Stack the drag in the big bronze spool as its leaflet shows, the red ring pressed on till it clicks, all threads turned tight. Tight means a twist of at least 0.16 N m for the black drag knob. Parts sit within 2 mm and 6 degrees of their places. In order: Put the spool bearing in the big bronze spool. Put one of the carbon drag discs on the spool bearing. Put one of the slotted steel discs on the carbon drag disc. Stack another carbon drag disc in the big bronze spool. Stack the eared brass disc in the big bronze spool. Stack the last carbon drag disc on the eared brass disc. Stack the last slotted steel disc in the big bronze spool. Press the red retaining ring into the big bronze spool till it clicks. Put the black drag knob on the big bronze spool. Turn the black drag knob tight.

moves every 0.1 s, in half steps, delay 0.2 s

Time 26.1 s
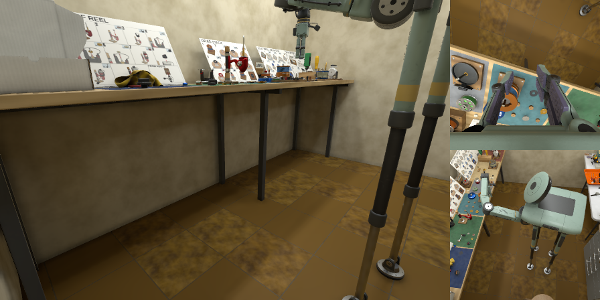C518 R603474579500600500457500410044e563427500

R477510502499490496500
R465514504498476491500
R459518506498464487500
R456518508498458484500
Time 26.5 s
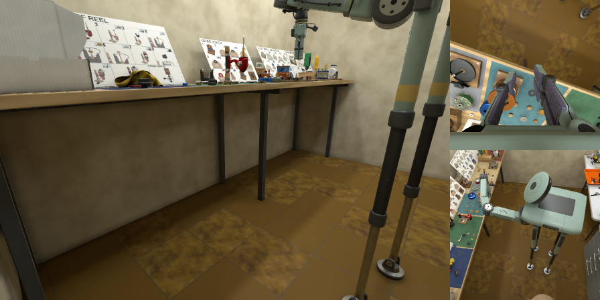C518 R598476579504600499468501405034e561429498

R455520507497458482500
R453518508497456482500
R453518508497456482500
R455518507498458484500
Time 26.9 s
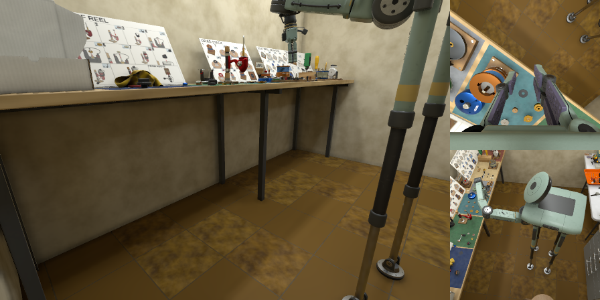C518 R589480581517599500499500400034e557433495

R455520507498456484500
R454518509497456482500
R456518508497458482500
R453518508498456484500
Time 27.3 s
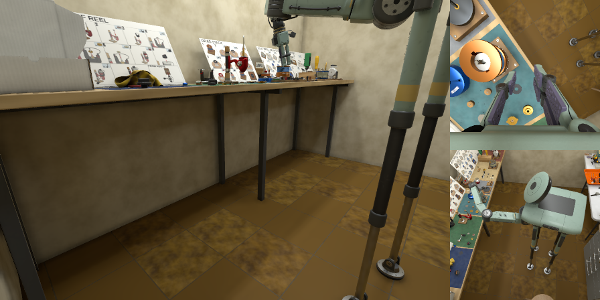C518 R580483583528596505529496404034e553438491

R453520508498456484500
R453520508497456482500
R456520508495458484500
R460518507496462485500
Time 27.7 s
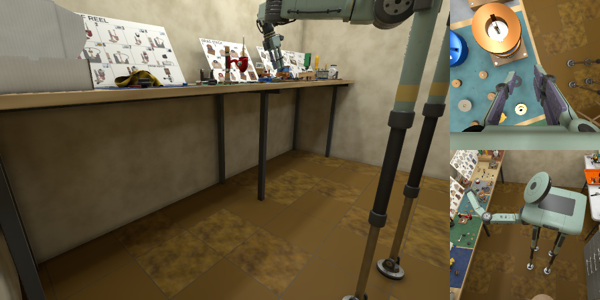C518 R571487584536592512553490416034e550443487

R465518507499466488500
R478518507500478493500
R486516505
R496510505500498500500
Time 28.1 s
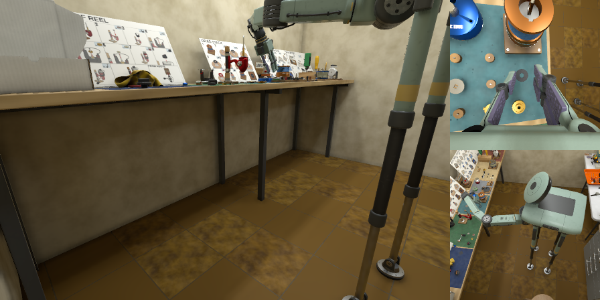C518 R564491585541589519570483431034e548447485

hold
hold
R500500497500500500500
hold
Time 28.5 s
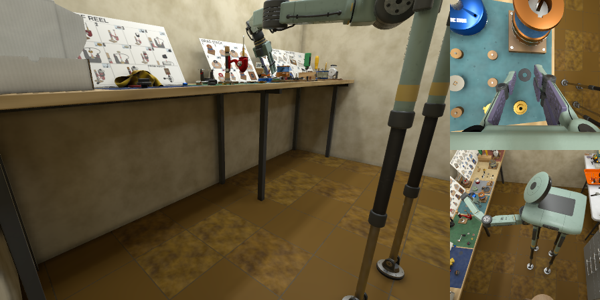C518 R564492586541589519571483432034e548447485

R500500500
hold
hold
hold
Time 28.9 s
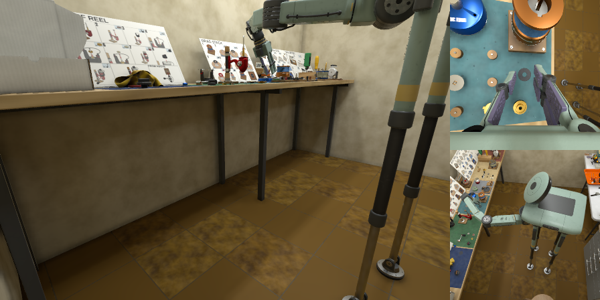C518 R564492586541589519571483432034e548447485

R508514504500500500466
R516528511
R522540513
R521538514
R516532508
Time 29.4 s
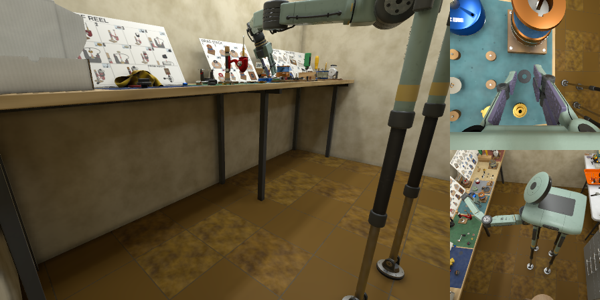C518 R566496587541589519571482432025e549449486

R508524504
R501516502
R502514499
R506510495
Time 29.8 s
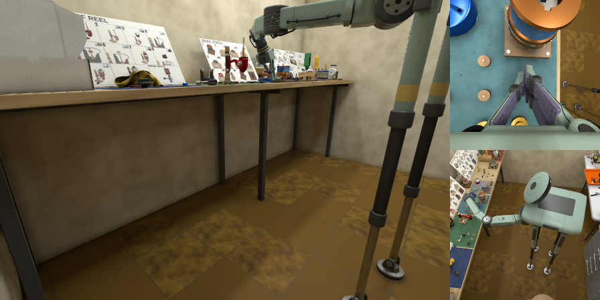C518 R568502589541589519571482432000e549452487

R512504489
R522504479
R527504472
R531504469
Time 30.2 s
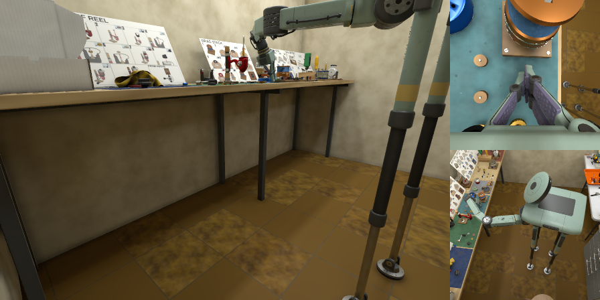C518 R570503587540589519571483432000e548453485

R534504469
R534504469
R531504469
R530502470
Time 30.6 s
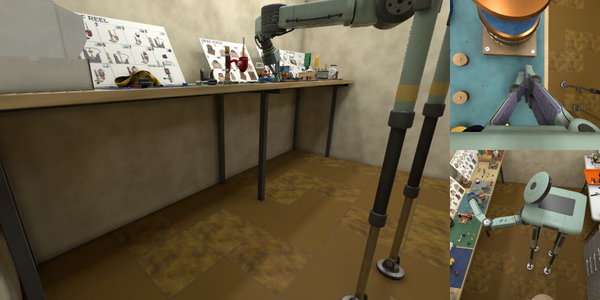C518 R576503581540589520571483432000e545452479

R526502475
R520504483
R512504489
hold
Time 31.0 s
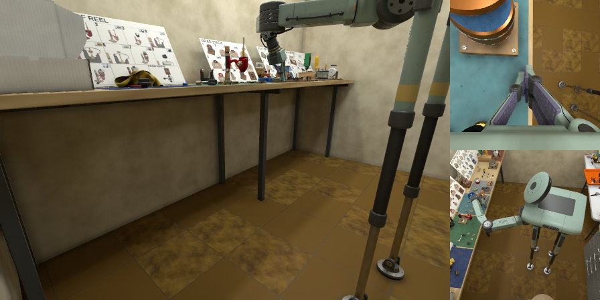C518 R582503576540589519571483432000e543452474

hold
hold
hold
R502492499501500502540
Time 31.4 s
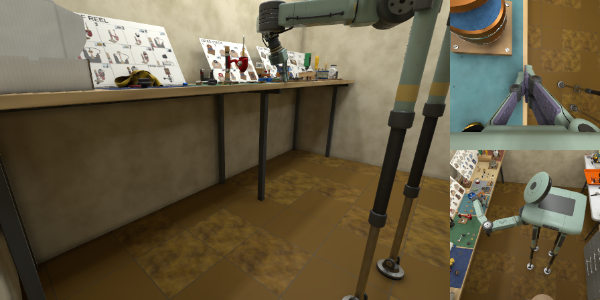C518 R583503575540589519571483432000e543452474

R503484498502500506540
R502480496503498518540
R502486493506498528540
R504492492505496534534
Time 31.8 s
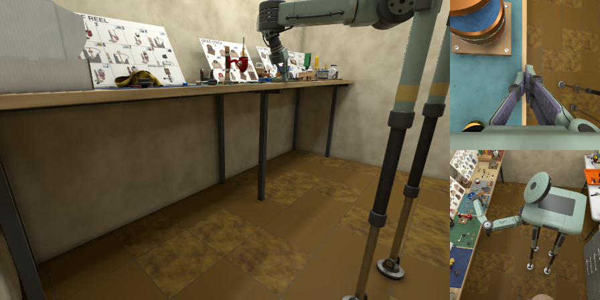C518 R584501574535591520572487432012e543449473

R503494490507496535500
R504494489507496535500
R504496489507498535500
R504496489505498534500
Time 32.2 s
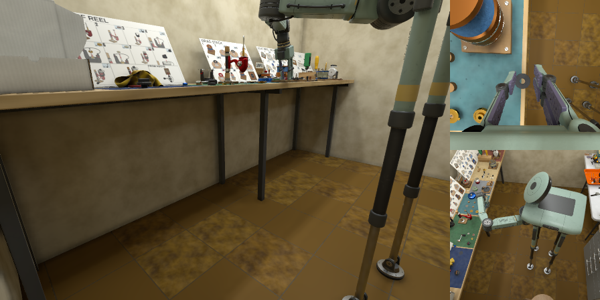C518 R584500572515596525574506433042e544438472

R506496488507496535500
R506496488507496535500
R506496488504498535500e520466523
R504496489504498532500e512490523
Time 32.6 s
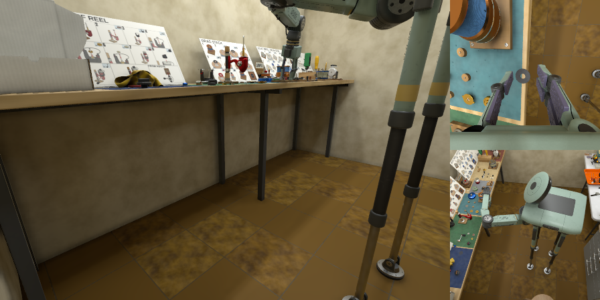C518 R585499570490595529572527436045e548427475

R504498492505498526500e511494522
R504498495504498519500e510492517
R502498496502498513500
hold
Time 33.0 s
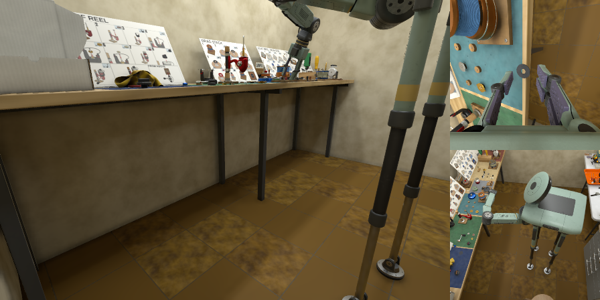C518 R586498568469589533565545438045e550425479

hold
hold
hold
hold
hold
